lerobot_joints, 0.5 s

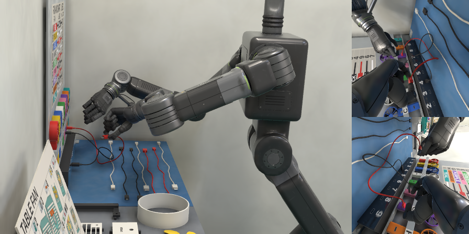R joints 38 20 -10 74 70 -71 -117, 622 -188 128, 75 17 -64, -23 97 -1, 14, tips 17 26 107, 17 68 108, 6 43 74, -10 41 66, -21 39 59. L joints 66 15 -93 101 6 -73 22, 514 -30 120, 66 39 -64, -51 86 0, 5, tips 17 -33 106, 19 -61 108, 6 -45 62, -10 -43 55, -23 -42 51. Torso joints 340. Base. Camera 239 1630 601, 2 -97 -23, -100 -4 6
{"right_j1.pos": 37.7, "right_j2.pos": 20.1, "right_j3.pos": -10.2, "right_j4.pos": 74.4, "right_j5.pos": 69.9, "right_j6.pos": -71.3, "right_j7.pos": -117.0, "right_grip.pos": 15, "right_thumb_x.pos": 17.0, "right_thumb_y.pos": 25.9, "right_thumb_z.pos": 106.9, "right_index_x.pos": 17.1, "right_index_y.pos": 67.6, "right_index_z.pos": 107.8, "right_middle_x.pos": 6.1, "right_middle_y.pos": 43.0, "right_middle_z.pos": 73.9, "right_ring_x.pos": -9.7, "right_ring_y.pos": 40.5, "right_ring_z.pos": 65.9, "right_little_x.pos": -21.4, "right_little_y.pos": 39.3, "right_little_z.pos": 59.4, "left_j1.pos": 66.4, "left_j2.pos": 15.3, "left_j3.pos": -92.6, "left_j4.pos": 101.0, "left_j5.pos": 6.2, "left_j6.pos": -73.3, "left_j7.pos": 21.5, "left_grip.pos": 5, "left_thumb_x.pos": 17.4, "left_thumb_y.pos": -33.3, "left_thumb_z.pos": 105.9, "left_index_x.pos": 18.7, "left_index_y.pos": -61.2, "left_index_z.pos": 107.6, "left_middle_x.pos": 6.3, "left_middle_y.pos": -45.5, "left_middle_z.pos": 62.3, "left_ring_x.pos": -10.2, "left_ring_y.pos": -43.2, "left_ring_z.pos": 55.2, "left_little_x.pos": -22.6, "left_little_y.pos": -42.3, "left_little_z.pos": 50.9, "t1.pos": 340.5, "forward.pos": 0.0, "left.pos": 0.0, "turn_left.pos": 0.0}

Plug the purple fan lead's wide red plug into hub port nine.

{"right_j1.pos": 22.0, "right_j2.pos": 22.7, "right_j3.pos": -5.8, "right_j4.pos": 102.3, "right_j5.pos": 57.2, "right_j6.pos": -68.6, "right_j7.pos": -94.2, "right_grip.pos": 15, "right_thumb_x.pos": 16.9, "right_thumb_y.pos": 25.3, "right_thumb_z.pos": 106.9, "right_index_x.pos": 17.3, "right_index_y.pos": 67.8, "right_index_z.pos": 108.1, "right_middle_x.pos": 6.3, "right_middle_y.pos": 43.1, "right_middle_z.pos": 73.6, "right_ring_x.pos": -9.7, "right_ring_y.pos": 40.5, "right_ring_z.pos": 66.0, "right_little_x.pos": -21.7, "right_little_y.pos": 39.4, "right_little_z.pos": 58.7, "left_j1.pos": 66.3, "left_j2.pos": 15.3, "left_j3.pos": -92.6, "left_j4.pos": 100.8, "left_j5.pos": 6.2, "left_j6.pos": -73.2, "left_j7.pos": 21.5, "left_grip.pos": 0, "left_thumb_x.pos": 18.9, "left_thumb_y.pos": -43.3, "left_thumb_z.pos": 100.8, "left_index_x.pos": 19.9, "left_index_y.pos": -52.1, "left_index_z.pos": 103.3, "left_middle_x.pos": 6.3, "left_middle_y.pos": -45.5, "left_middle_z.pos": 62.4, "left_ring_x.pos": -10.4, "left_ring_y.pos": -42.8, "left_ring_z.pos": 55.2, "left_little_x.pos": -22.2, "left_little_y.pos": -42.2, "left_little_z.pos": 51.1, "t1.pos": 340.6, "forward.pos": 0.1, "left.pos": 0.0, "turn_left.pos": 0.0}
